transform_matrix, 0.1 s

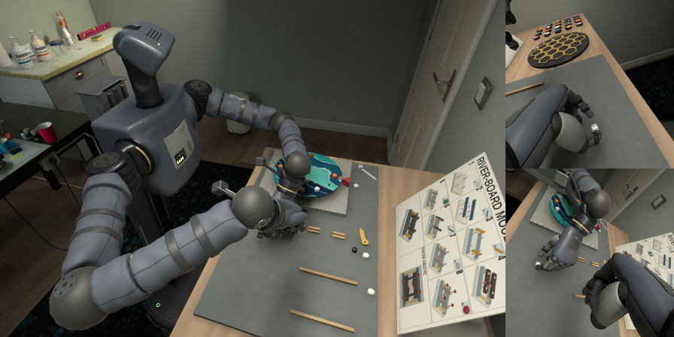R 506 -212 186, 0 0 -100, 34 94 0, 0, tips 21 44 80, 17 48 124, 6 44 75, -10 40 66, -23 39 60. L 425 -110 52, -38 -5 -92, -11 99 -1, 13, tips 15 -27 124, 15 -67 126, 6 -43 74, -10 -40 66, -21 -39 59. Base. Camera 609 -623 742, -28 72 -64, 95 32 -5
right matrix: -0.941 0.338 -0.002 0.506 0.338 0.941 -0.002 -0.212 0.001 -0.002 -1.000 0.186; gripper: 0.000; thumb: 0.021 0.044 0.080; index: 0.017 0.048 0.124; middle: 0.006 0.044 0.075; ring: -0.010 0.040 0.066; little: -0.023 0.039 0.060
left matrix: -0.917 -0.108 -0.383 0.425 -0.098 0.994 -0.047 -0.110 0.386 -0.006 -0.923 0.052; gripper: 0.013; thumb: 0.015 -0.027 0.124; index: 0.015 -0.067 0.126; middle: 0.006 -0.043 0.074; ring: -0.010 -0.040 0.066; little: -0.021 -0.039 0.059
base: 0.000 0.000 0.000

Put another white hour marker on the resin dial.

right matrix: -0.941 0.338 -0.002 0.506 0.338 0.941 -0.002 -0.211 0.001 -0.002 -1.000 0.186; index: 0.017 0.047 0.124; little: -0.022 0.039 0.060
left matrix: -0.886 -0.109 -0.450 0.426 -0.093 0.994 -0.057 -0.111 0.454 -0.008 -0.891 0.052; ring: -0.010 -0.040 0.065
